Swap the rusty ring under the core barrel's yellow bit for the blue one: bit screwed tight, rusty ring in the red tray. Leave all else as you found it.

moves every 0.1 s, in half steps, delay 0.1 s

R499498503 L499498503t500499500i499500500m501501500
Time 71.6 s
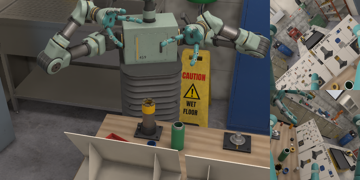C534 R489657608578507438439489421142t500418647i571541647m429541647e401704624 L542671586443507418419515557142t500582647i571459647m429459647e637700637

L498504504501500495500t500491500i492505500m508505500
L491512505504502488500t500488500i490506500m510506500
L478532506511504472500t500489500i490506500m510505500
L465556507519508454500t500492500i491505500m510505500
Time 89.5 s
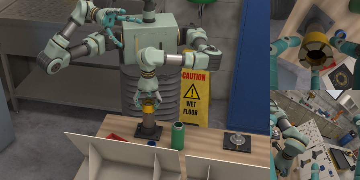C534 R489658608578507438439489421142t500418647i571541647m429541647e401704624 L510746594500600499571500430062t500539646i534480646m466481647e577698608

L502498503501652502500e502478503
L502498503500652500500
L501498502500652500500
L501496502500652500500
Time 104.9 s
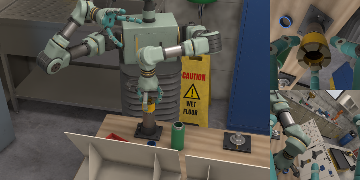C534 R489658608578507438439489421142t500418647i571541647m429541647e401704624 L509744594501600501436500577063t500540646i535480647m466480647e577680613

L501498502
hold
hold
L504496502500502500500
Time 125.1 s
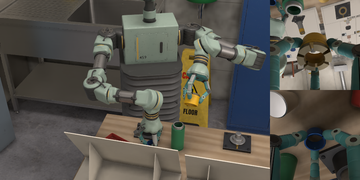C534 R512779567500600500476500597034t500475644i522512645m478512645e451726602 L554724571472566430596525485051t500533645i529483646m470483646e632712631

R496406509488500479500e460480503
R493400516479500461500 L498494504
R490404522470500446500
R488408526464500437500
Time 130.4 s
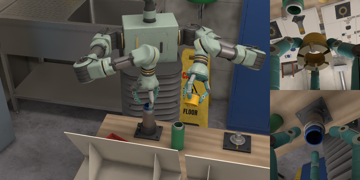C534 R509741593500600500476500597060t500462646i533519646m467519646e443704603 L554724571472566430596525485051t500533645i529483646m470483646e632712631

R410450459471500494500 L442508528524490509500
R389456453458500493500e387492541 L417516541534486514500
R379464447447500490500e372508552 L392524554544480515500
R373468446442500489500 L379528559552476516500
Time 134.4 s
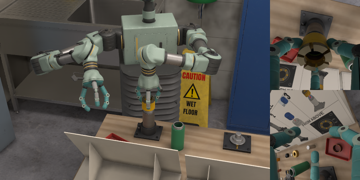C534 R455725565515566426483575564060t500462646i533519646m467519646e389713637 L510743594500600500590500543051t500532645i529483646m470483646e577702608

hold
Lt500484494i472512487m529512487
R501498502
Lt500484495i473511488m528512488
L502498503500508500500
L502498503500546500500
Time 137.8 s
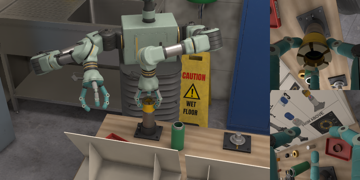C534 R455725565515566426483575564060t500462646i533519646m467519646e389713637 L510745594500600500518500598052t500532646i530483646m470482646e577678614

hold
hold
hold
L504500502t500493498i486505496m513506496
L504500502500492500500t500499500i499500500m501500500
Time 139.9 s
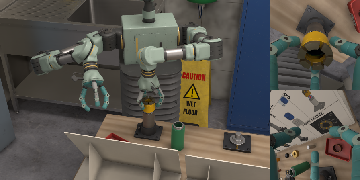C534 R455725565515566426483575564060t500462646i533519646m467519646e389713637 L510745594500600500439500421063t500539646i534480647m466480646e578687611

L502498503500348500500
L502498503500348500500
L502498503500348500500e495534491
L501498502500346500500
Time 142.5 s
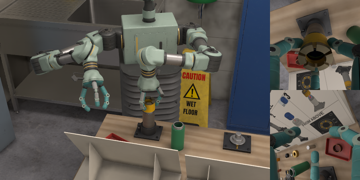C534 R455725565515566426483575564060t500462646i533519646m467519646e389713637 L510745594500600500599500486052t500534646i528483646m469483646e577699608

L499496503500652500500i491507497m513506496
L499496503501654502500t500490497i489506496
L500496504501654502500t500488496i486507495m515508495
L502496503501654502500t500486496i485507495m515509495e499478505
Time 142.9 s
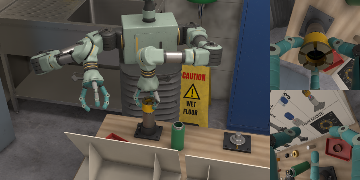C534 R455725565515566426483575564060t500462646i533519646m467519646e389713637 L510745594501600500556500417053t500535646i529485646m470483646e578693609

L500496504500652500500
L500496504500652500500i485508494
L500496504500652500500
L500496504501654502500
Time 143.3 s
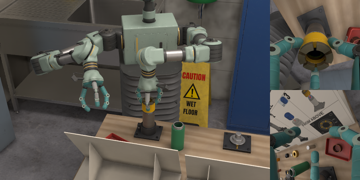C534 R455725565514566426483575564060t500462646i533519646m467519646e389713637 L510745594501600500476500403052t500535646i529484646m470483646e578689610

L499496505501654502500
L499496505501654502500
L499496505500652500500
L500496507500652500500
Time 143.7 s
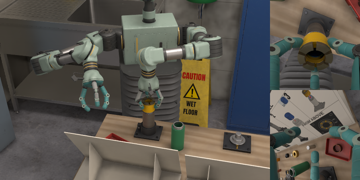C534 R455725565514566426483575564060t500462646i533519646m467519646e389713637 L510745593500600500412500453052t500534646i530484646m470482646e578684611

L500496507500652500500t500489497i485508495m514510495e497492502
L501496506500654500500
L501496506500654500500i486508495m513510495
L501496506500654500500
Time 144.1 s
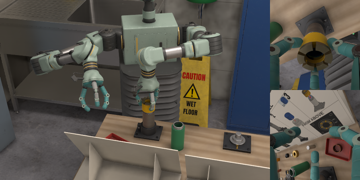C534 R455725565515566426483575564060t500462646i533519646m467519646e389713637 L510745593500600500406501533052t500534646i529483646m470482646e578682612

L501496506500652500500
L501496506500652500500
L501496506502652499500t500491497i488508495m513509495
L503496505502646499500
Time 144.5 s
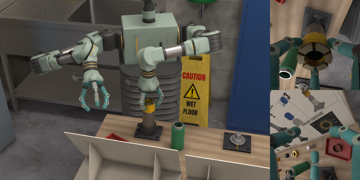C534 R455725565515566426483575564060t500462646i533519646m467519646e389713637 L510745593500600499462501592053t500534646i529483646m470482646e577680613

L503496505502606499500
L502496503500562500500t500489497i486510495m515510495
Lt500488497i485510495m517511494
Lt500488496i485510494
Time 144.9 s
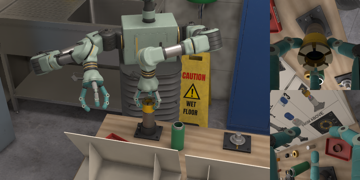C534 R455725565515566426483575564060t500462646i533519646m467519646e389713637 L510745594500600500525500597053t500534646i529483646m470482646e577678614

hold
Lt500489497i486510495m516510495
Lt500494499i493505498m508505498
Lt500500501i499500500m501500500
L503496505500474500500t500501500i501499500m499499500
L502496503500430500500t500503500i502499500m498499500
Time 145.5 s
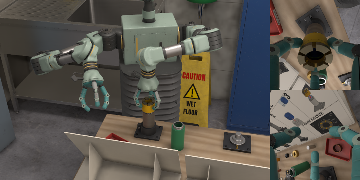C534 R455725565515566426483575564060t500462646i533519646m467519646e389713637 L510745594500600500528500596055t500535647i530482646m469481647e577678614

L502498503500388500500t500503500i503499500m497499500
L502498503500362500500t500503500e500520493
L502498503500352500500m499500500
L504498502498348501500i501499500
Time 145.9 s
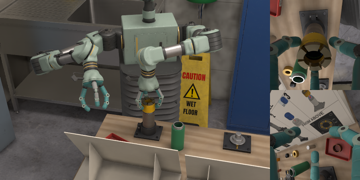C534 R455725565515566426483575564060t500462646i533519646m467519646e389713637 L510745594500600500472500596061t500538647i533481646m466480647e577679613

L503498501498348501500t500501500i501499500
L501498502498348501500
L501498502500348500500
L501498502500348500500
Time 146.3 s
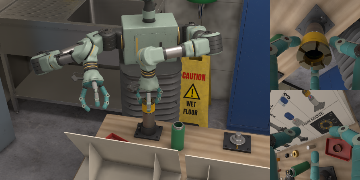C534 R455725565515566426483575564060t500462646i533519646m467519646e389713637 L510745594500600500410500543063t500539647i534481646m466480647e578681612

L502498503500348500500
L502498503500346500500
L502498503500346500500i501499500e499528491
L502496503500346500500
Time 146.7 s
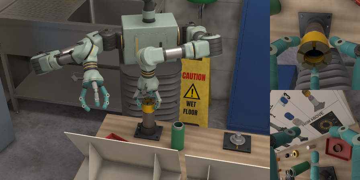C534 R455725565515566426483575564060t500462646i533519646m467519646e389713637 L510745594500600500408500462063t500539647i534481646m466480647e578684612

L502498503500348500500t500501500
L501498502500348500500
L501498502500348500500
L501498502500348500500
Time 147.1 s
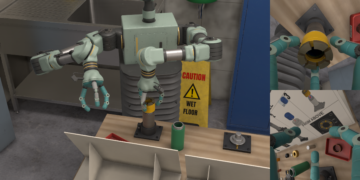C534 R455725565515566426483575564060t500462646i533519646m467519646e389713637 L510745594500600500467500406064t500540647i535480646m466480647e578688611

L502498503500348500500
L502498503500348500500e498536492
L502498503499348498500
L501496502500348500500
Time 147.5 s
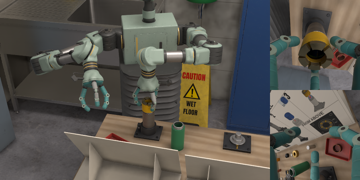C534 R455725565515566426483575564060t500462646i533519646m467519646e389713637 L510745594500600500547500412064t500540647i535480646m466480647e578692610

L501496502500348500500
L502498503500348500500
L502498503500348500500
L502498503500348500500
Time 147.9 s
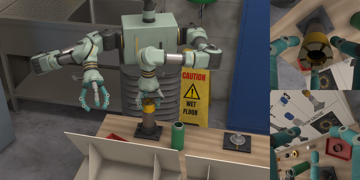C534 R455725565515566426483575564060t500462646i533519646m467519646e389713637 L510745594500600500597500476064t500540647i535480646m466480647e578697609

L501498502500372500500
L503498501500416500500
hold
hold
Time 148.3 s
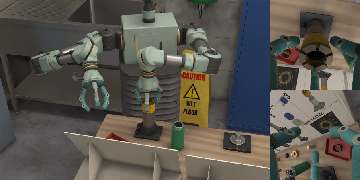C534 R455725565515566426483575564060t500462646i533519646m467519646e389713637 L510745594500600500592500540064t500540647i535480646m466480647e577701608

hold
hold
Lt500496500i497502500m504503500
Lt500495500i496502500
Lt500495500i496502500m504502500
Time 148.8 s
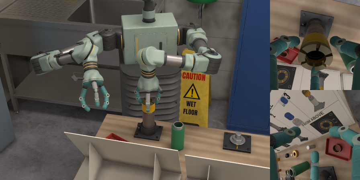C534 R455725565515566426483575564060t500462646i533519646m467519646e389713637 L510745594500600500590500543062t500539647i534480646m467481647e577702608

L502498503500508500500t500499500i500501500m502501499
L502498503500548500500t500490497i488507496m514508495e498496501
L500498504500592500500t500481493i477513491m525515489
L500498504500628500500t500478492i475515489m529516487
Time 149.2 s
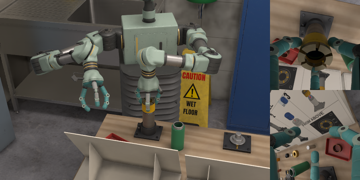C534 R455725565515566426483575564060t500462646i533519646m467519646e389713637 L510745594500600500593500537054t500535646i530483646m469482646e577702608

L502496503500644500500t500480493i478513490m527515488
L502496503500650500500t500482494i480511492m524513490
L501496502500652500500t500484495i482510493m522512491
L499496503500652500500t500485495i483509494m521512492
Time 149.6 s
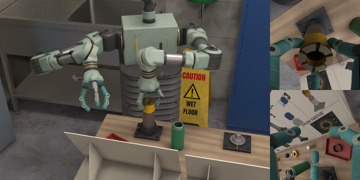C534 R455725565515566426483575564060t500462646i533519646m467519646e389714637 L510746594500600501594500466052t500534646i528484645m470483646e578697609

L499496503501654502500i484509494m520511492
L499496503501654502500t500486496i484508495m519511493e500478504
L500496504501654502500
L500496504498652501500i484507494m518511493
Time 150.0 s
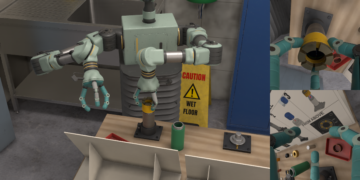C534 R455725565515566426483575564060t500462646i533519646m467519646e389714637 L510746594501600501538500407052t500535646i529484646m470483646e578691610

L500496504498652501500
L500496504500652500500t500487496i485507495m517510494
L500496504500654500500m516510494
L499496505500654500500
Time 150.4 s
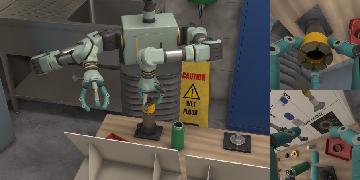C534 R455725565515566426483575564060t500462646i533519646m467519646e389713637 L510746593501600500457500410052t500535646i529484646m470483646e578687611

L499496505501654502500
L499496505501652502500
L500496504500652500500
L501496506500652500500e497492502
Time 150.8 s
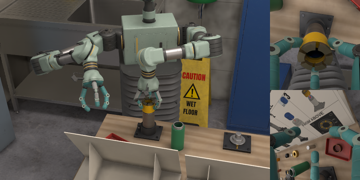C534 R455725565514566426483575564060t500462646i533519646m467519646e389713637 L510746593500600500404500472053t500535646i530484646m471483646e578683612

L501496506500654500500
L501496506500654500500
L501496506500654500500t500487496i484508494m516512494
L501496506500652500500
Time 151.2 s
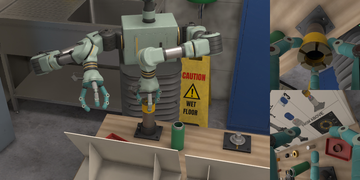C534 R455725565515566426483575564060t500462646i533519646m467519646e389713637 L510746593500600499415500553053t500534646i530483646m470482646e578681612

L501496506502652499500
L501496506502652499500
L503496505502646499500
L503496505500606500500
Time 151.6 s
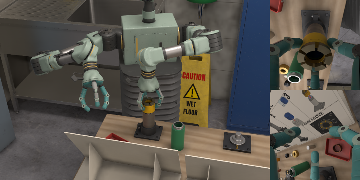C534 R455725565515566426483575564060t500462646i533519646m467519646e389713637 L510746594500600500482500598053t500534646i529483646m470483646e577679613

L503496505500562500500t500488497i486508495m516511494
hold
L502496503
Lt500490497i488508496m516510495
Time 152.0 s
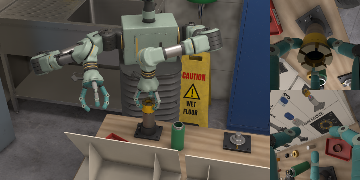C534 R455725565515566426483575564060t500462646i533519646m467519646e389713637 L510746594500600500528500596053t500534646i529482646m469483647e577678614

Lm515509495
Lt500491497i489507496m514509495
Lt500495499i494503498m507505498
Lt500499500i499500500m500501500
L502496503500474500500t500501500i501499500m499500500
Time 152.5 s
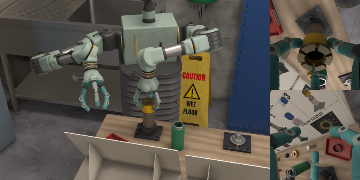C534 R455725565515566426483575564060t500462646i533519646m467519646e389713637 L510746594500600500529500596054t500534646i529482646m469482647e577678614

L502498503500430500500t500503500i502499500m498499500
L502498503500386500500t500504500i503498500m497499500
L502498503500362500500e500520493
L502498503500352500500i501499500
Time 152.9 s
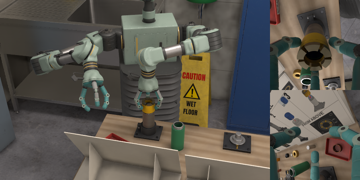C534 R455725565515566426483575564060t500462646i533519646m467519646e389713637 L510746594500600500491500600060t500538646i532481646m466481647e577678614

L503498501500348500500i501500500
L503498501500348500500t500501500i501500500
L501498502498348501500i502500501
L502498503498348501500
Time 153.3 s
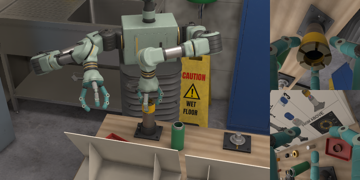C534 R455725565515566426483575564060t500462646i533519646m467519646e389713637 L510746594500600500421500561063t500539646i533480646m465480647e577681613

L502498503498348501500i501500500
L502496503500348500500
L502496503500348500500
L502498503500346500500e498524492
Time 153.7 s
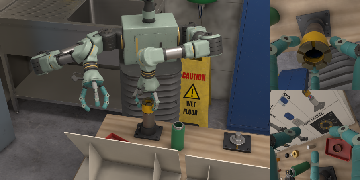C534 R455725565515566426483575564060t500462646i533519646m467519646e389713637 L510746594500600500402500482064t500540646i534480646m465480647e578683612

L501498502500346500500
L501498502500348500500
L501498502500348500500
L502498503500348500500e498530492
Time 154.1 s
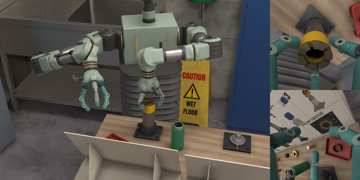C534 R455725565515566426483575564060t500462646i533519646m467519646e389713637 L510746594500600500447500415064t500540646i534480646m465480647e578686611

L502498503500348500500
L502498503500348500500
L503496501500348500500
L501498502500348500500
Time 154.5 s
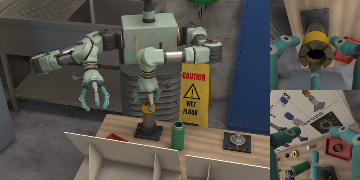C534 R455725565515566426483575564060t500462646i533519646m467519646e389713637 L510746594500600500528500404064t500540646i534480646m465480647e578691610

L502498503500348500500e493534492
L502498503500346500500
L502498503500346500500
L502498503500348500500
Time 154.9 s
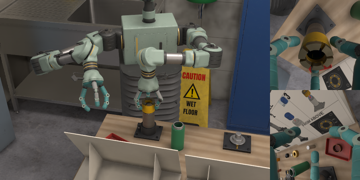C534 R455725565515566426483575564060t500462646i533519646m467519646e389713637 L510746594500600500590500457064t500540646i534480646m465480647e578696609

L502498503500348500500
L502498503500372500500
L501496502500416500500
hold
